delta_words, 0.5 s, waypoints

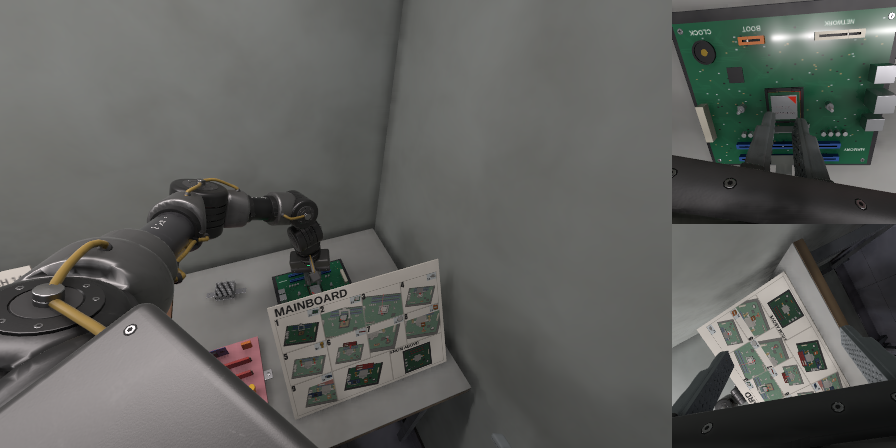R 262 645 74, -6 51 86, -16 84 -51, 110. L -68 753 541, 6 100 2, -100 6 -4, 19. Base. Head 34 43. Camera 1625, 0 69 73, 100 0 0

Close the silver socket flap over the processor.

R right 0 L left 5 up 23 away 4 tipaway 10 cw 49 tipright 7 close 19 B500500500
